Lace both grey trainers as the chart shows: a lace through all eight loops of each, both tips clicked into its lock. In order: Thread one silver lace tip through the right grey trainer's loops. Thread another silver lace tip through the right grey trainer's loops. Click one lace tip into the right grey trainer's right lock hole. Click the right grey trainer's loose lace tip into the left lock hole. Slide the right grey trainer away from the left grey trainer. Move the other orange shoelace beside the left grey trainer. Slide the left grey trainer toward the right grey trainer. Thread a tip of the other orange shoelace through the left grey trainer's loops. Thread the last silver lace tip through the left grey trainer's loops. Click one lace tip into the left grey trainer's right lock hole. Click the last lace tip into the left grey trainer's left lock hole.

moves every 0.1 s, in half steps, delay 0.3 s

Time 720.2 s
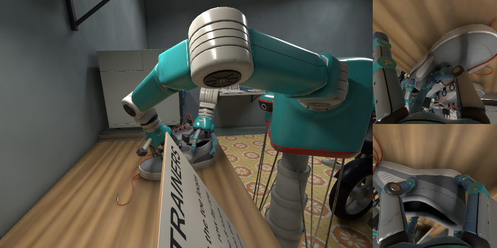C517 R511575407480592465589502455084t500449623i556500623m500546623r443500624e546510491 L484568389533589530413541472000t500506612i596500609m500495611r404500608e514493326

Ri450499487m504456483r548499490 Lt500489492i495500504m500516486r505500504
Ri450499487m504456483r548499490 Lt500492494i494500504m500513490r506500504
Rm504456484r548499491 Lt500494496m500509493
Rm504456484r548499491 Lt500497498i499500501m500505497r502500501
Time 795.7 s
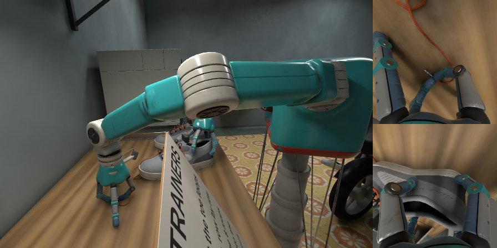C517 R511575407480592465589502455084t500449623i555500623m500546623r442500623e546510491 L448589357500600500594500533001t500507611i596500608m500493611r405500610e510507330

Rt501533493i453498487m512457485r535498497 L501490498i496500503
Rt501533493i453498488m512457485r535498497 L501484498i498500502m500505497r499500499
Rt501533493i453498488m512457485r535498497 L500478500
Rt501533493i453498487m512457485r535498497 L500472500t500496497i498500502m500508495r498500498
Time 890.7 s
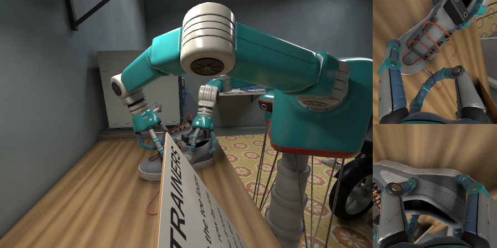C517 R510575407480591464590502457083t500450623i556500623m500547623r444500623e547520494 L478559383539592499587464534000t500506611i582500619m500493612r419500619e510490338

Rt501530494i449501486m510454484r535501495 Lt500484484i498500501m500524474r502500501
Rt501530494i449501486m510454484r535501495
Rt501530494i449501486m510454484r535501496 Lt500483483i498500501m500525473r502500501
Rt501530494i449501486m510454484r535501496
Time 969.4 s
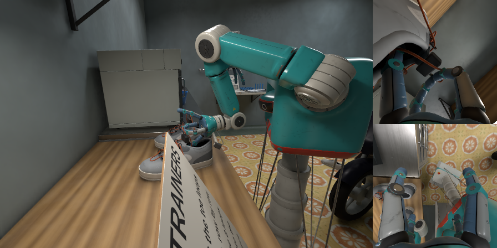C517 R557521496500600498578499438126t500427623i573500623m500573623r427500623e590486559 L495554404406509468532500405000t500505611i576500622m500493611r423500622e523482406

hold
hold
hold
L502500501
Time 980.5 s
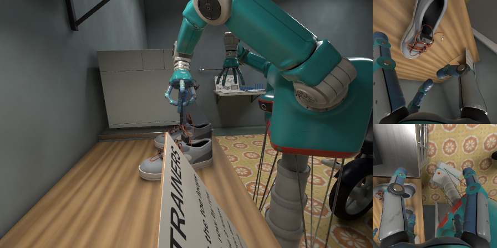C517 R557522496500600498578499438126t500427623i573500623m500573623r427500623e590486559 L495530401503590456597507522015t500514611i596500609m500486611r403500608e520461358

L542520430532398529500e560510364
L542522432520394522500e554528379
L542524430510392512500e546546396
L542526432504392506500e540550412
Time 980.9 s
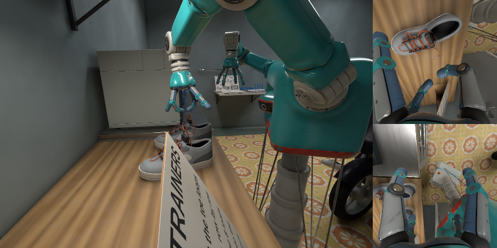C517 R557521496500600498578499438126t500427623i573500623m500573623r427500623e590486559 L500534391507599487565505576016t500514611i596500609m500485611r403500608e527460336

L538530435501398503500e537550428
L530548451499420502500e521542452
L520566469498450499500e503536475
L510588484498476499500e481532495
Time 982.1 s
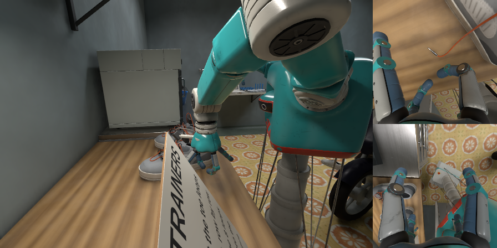C517 R557521496500600498578499438126t500427623i573500623m500573623r427500623e590486559 L513575369500600500451500587016t500514611i596500609m500485611r403500608e529483310

hold
L497506501500498500500
L490516503500494500500
L483530507500492500500
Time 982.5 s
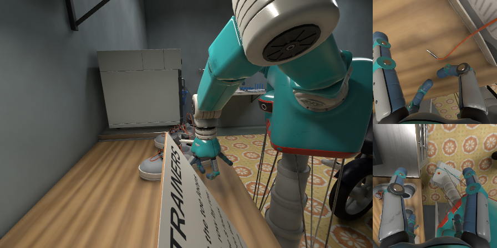C517 R557521496500600498578499438126t500427623i573500623m500573623r427500623e590486559 L513577369500600500451500587016t500514611i596500609m500485611r403500608e529484310

L476540508500490500500
L480540508500490500500
L488536504
L497524503
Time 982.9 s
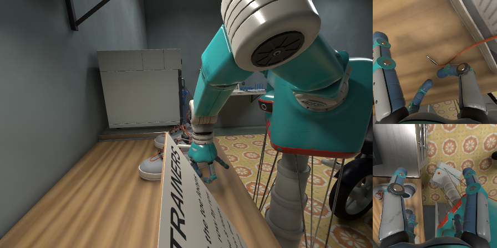C517 R557521496500600498578499438126t500427623i573500623m500573623r427500623e590486559 L510582370500600500447500585016t500514611i596500609m500485611r403500608e526485313

L500512500
hold
L503502499500498500500t500501501
Lm500500501
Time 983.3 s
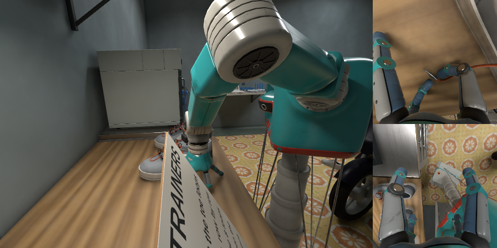C517 R557521496500600498578499438126t500427623i573500623m500573623r427500623e590486559 L508589371500600500444500583015t500514611i596500609m500485611r403500608e521489317

Lt500502501
Lt500498501m500503501
Lt500496501m500504501
Lm500504501
Lt500496501m500504501
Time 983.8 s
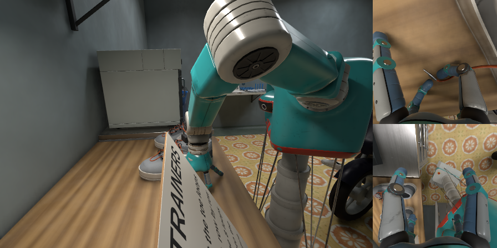C517 R557521496500600498578499438126t500427623i573500623m500573623r427500623e590486559 L508589371500600500444500583015t500514610i596500609m500486610r403500608e521489317

Lt500496501m500504501
Lt500496501m500504501
Lt500500501m500500501
Lt500498498i498500501m500504497r501500501
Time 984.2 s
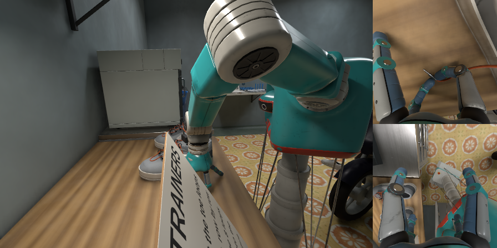C517 R557521496500600498578499438126t500427623i573500623m500573623r427500623e590486559 L508589371500600500444500583004t500508610i596500609m500491610r403500608e521489317

Li497500503r502500502
L501498498t500497498i497500503m500505497r503500502
L501490498i497500503r502500502
L501484498i498500501r502500501
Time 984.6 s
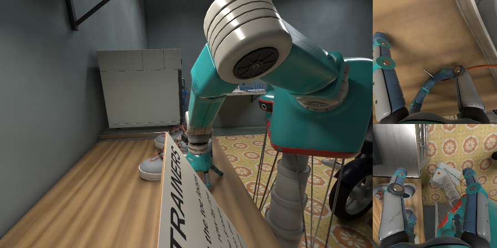C517 R557521496500600498578499438126t500427623i573500623m500573623r427500623e590486559 L508589371500600500444500583001t500507610i595500609m500492610r404500609e521489317

L502480501m500505497r503500502
L502476501t500496498m500506496r503500502
L502470501m500507496r503500502e510482495
L501464498t500495497i502500498m500508495r503500502e513480494
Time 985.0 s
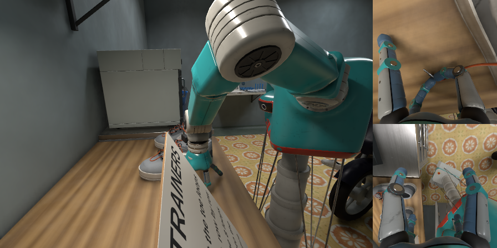C517 R557521496500600498578499438126t500427623i573500623m500573623r427500623e590486559 L508587371500600500444500583000t500506610i592500613m500493610r407500611e521489316

L501464498t500495496m500509494
L502478501t500494496m500510493r502500502
L502492501t500493495i503500498m500511492
Lm500512491r502500502
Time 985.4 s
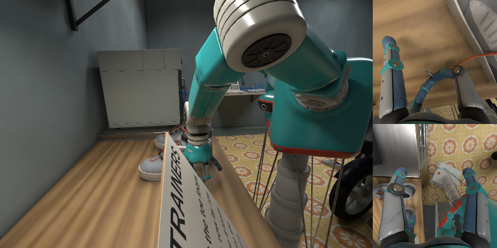C517 R557521496500600498578499438126t500427623i573500623m500573623r427500623e590486559 L507581371500600500444500583000t500506611i588500615m500493611r411500614e524486315

Lt500492494m500513490r503500502
L500494500
L497484501t500491493i499500500m500514489
L493466502t500490492m500515487r501500501
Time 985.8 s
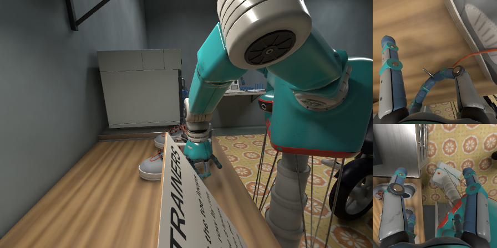C517 R557521496500600498578499438126t500427623i573500623m500573623r427500623e590485559 L508580371500600500444500583000t500506611i590500614m500493611r412500615e525485314

L483438505
L476414508t500490491i495500503m500517486r502500501
L476404513498506499500t500489491m500517485r501500500
L479408516498518495500t500489490m500518484
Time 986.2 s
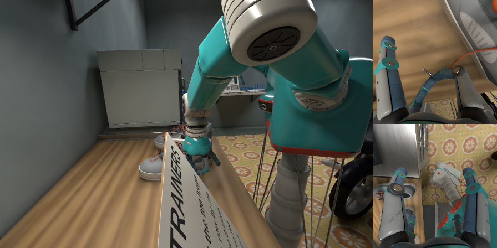C517 R557521496500600498578499438126t500427623i573500623m500573623r427500623e590485559 L506573371500600500444500583000t500506611i589500614m500493611r414500617e527482313

L482422527495540490500t500488490i496500503r502500501e492470529
L486434540493562485500t500488489m500519483e475470551
L491446548492578480500e464478564
L495452554491586478500t500487488i498500501m500520481r503500502e460484570
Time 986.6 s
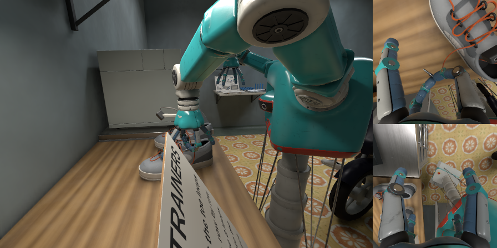C517 R557521496500600498578499438126t500427623i573500623m500573623r427500623e590486559 L501554375504600498457503590000t500506611i584500617m500493611r416500617e528476315

L496454552491588478500e462486576
L496454552491588478500t500486487m500522479r503500501
L498454552492588476500i498500501r502500501
L498456552492588476500
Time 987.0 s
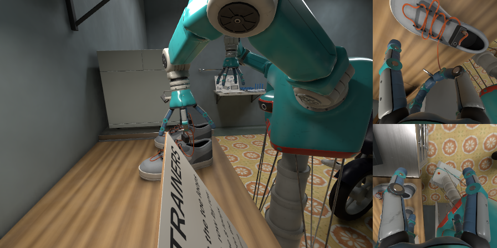C517 R557521496500600498578499438126t500427623i573500623m500573623r427500623e590485559 L500543386514598486517512598000t500505611i581500619m500493611r419500619e521472330

L498456552491588478500t500485486i497500501m500523477r501500501e480492578
L499456551490586480500e487490576
L501462545487584483500t500484484i498500501m500524475r502500501e492490574
L503470537479580488500e508474577
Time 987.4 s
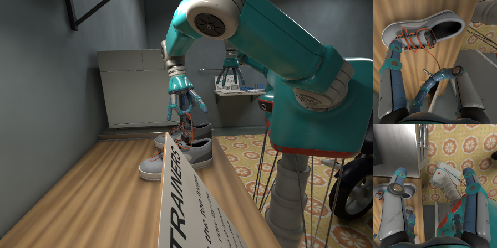C517 R557521496500600498578499438126t500427623i573500623m500573623r427500623e590486559 L499535395517594471570509571000t500505611i580500620m500493611r421500620e516471342

L506484524468570499500i498500501m500525474r502500501e524456581
L510498512462562512500e533452578
L512506502459558519500e534460572
L513510498458556521500e531470567
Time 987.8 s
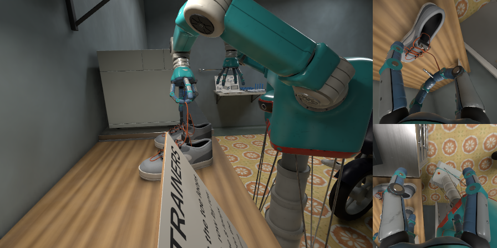C517 R557521496500600498578499438126t500427623i573500623m500573623r427500623e590486559 L499528404503588452598506518000t500505611i578500621m500493611r423500621e515468359

L513510498456554520500e538472571
L513512498456554522500e540478572
L513512498456556522500e531492567
L512512496456556522500e524502562
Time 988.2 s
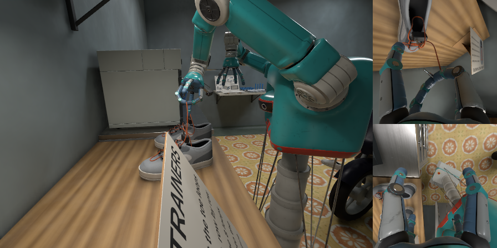C517 R557521496500600498578499438126t500427623i573500623m500573623r427500623e590486559 L500530404463564433593518467000t500505611i576500621m500493611r423500622e524458378

L512512496458554521500e523508561
L512512496459552519500e512520555
L512518496462548518500e506532555
L508528495469540516500
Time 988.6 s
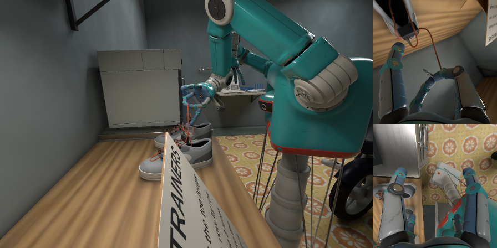C517 R557521496500600498578499438126t500427623i573500623m500573623r427500623e590486559 L501532404432537437571515431000t500505611i576500621m500493611r424500622e529457389

L504540495479526511500
L501546498490514505500e478558530
L501540498e471556511
L499528497e475538499
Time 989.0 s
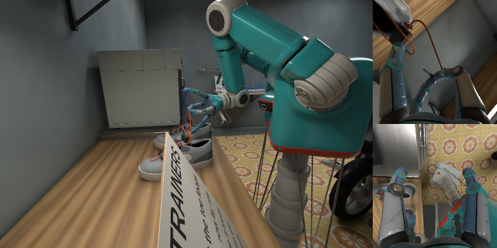C517 R557521496500600498578499438126t500427623i573500623m500573623r427500623e590486559 L502537403411513457544502410000t500505611i576500621m500493611r424500622e531463401

L501514498e485522499
hold
hold
hold
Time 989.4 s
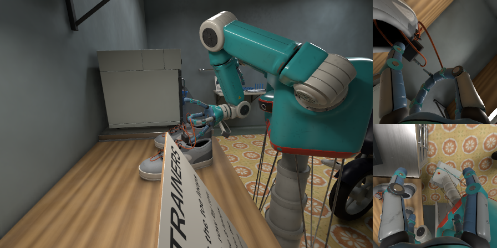C517 R557521496500600498578499438126t500427623i573500623m500573623r427500623e590486559 L502545403409511460540500408000t500505611i576500621m500493611r424500622e527473405

hold
hold
hold
L499500496e505500504
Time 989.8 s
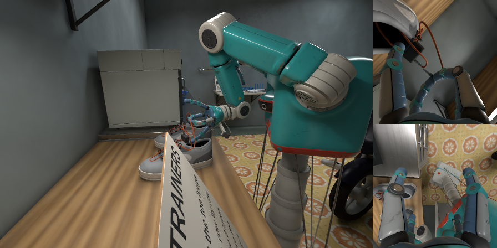C517 R557521496500600498578499438126t500427623i573500623m500573623r427500623e590485559 L502545403409511460540500408000t500505611i576500621m500493611r424500622e526474405

L495502490e505498504
L489506483e500502500
L487510478e494506498
L486512480e496508501
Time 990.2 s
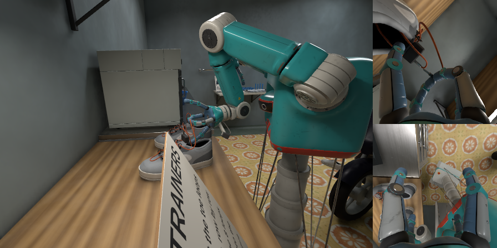C517 R557521496500600498578499438126t500427623i573500623m500573623r427500623e590486559 L502545402409511460540500408000t500505611i576500621m500493611r424500622e526474405

L486510486e501506504
L488508491
L494502494
L497500497
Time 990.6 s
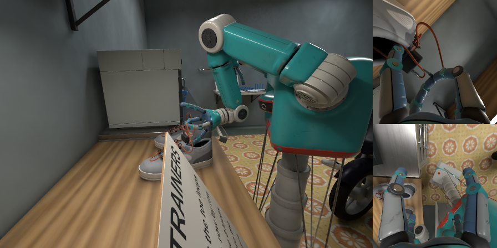C517 R557521496500600498578499438126t500427623i573500623m500573623r427500623e590485559 L499548399409511460540500408000t500505611i576500622m500493611r424500622e526474405

hold
hold
hold
hold
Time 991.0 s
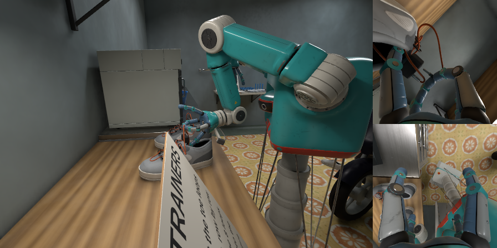C517 R557521496500600498578499438126t500427623i573500623m500573623r427500623e590486559 L497549398409511460540500409000t500505611i576500621m500493611r424500622e526475405

hold
hold
hold
L503502499
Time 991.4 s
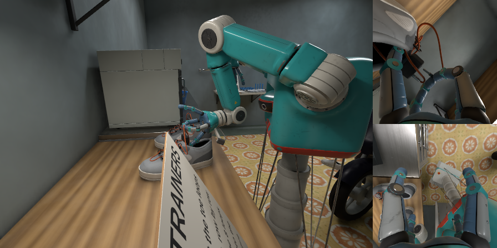C517 R557521496500600498578499438126t500427623i573500623m500573623r427500623e590485559 L497549398409511460540500409000t500505611i576500621m500493611r424500622e526475405

L503506499
L501508498
L501506498
L503508499
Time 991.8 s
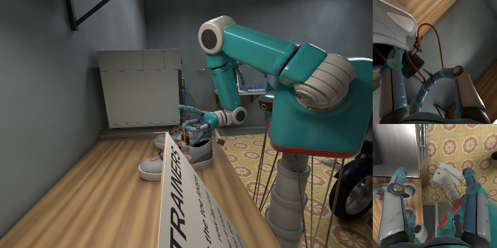C517 R557521496500600498578499438126t500427623i573500623m500573623r427500623e590485559 L497550398409511460540500409000t500505611i576500622m500493611r424500622e526475405

L504508499498502499500e489518496
hold
hold
hold
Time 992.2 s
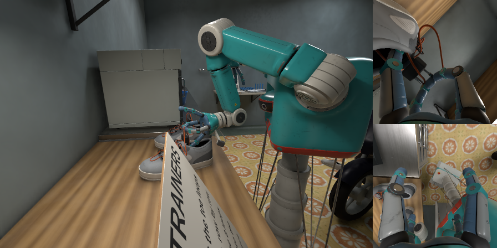C517 R557521496500600498578499438126t500427623i573500623m500573623r427500623e590486559 L497551398409510460540500408000t500505611i576500622m500493611r424500622e524478406

hold
hold
hold
hold
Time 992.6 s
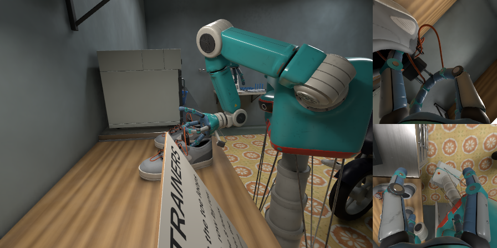C517 R557521496500600498578499438126t500427623i573500623m500573623r427500623e590486559 L497551398409510460540500408000t500505611i576500622m500493611r424500622e524478405

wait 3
L502508501
L504512501
L504516499
L504518499
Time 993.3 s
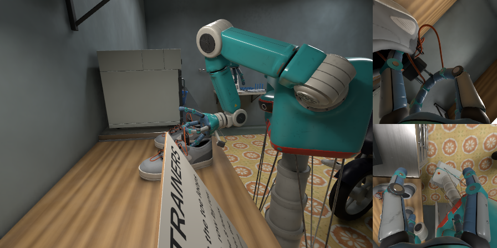C517 R557521496500600498578499438126t500427623i573500623m500573623r427500623e590486559 L497551398409510460540500408000t500505611i576500622m500493611r424500622e524478405

L504522501499500497500
L502526501
hold
hold
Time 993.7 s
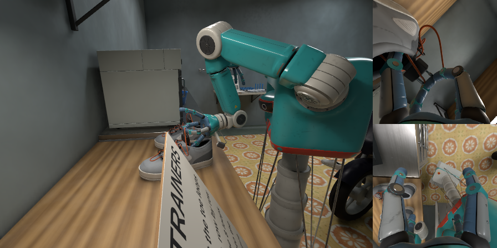C517 R557521496500600498578499438126t500427623i573500623m500573623r427500623e590486559 L498552398409509460540501408000t500506611i576500622m500493611r424500622e524479406

hold
hold
hold
hold
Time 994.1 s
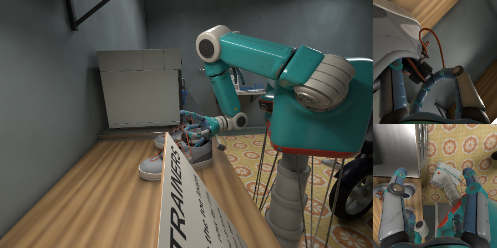C517 R557521496500600498578499438126t500427623i573500623m500573623r427500623e590486559 L498554398409509461540500408000t500506611i576500622m500493611r424500622e523482407

hold
hold
hold
hold
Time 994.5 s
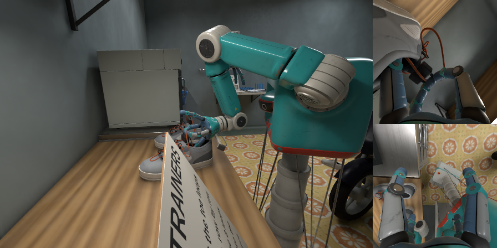C517 R557521496500600498578499438126t500427623i573500623m500573623r427500623e590486559 L498554398409509461540500408000t500506611i576500622m500493611r424500622e523482407

hold
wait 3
L499500497
L499494497
hold
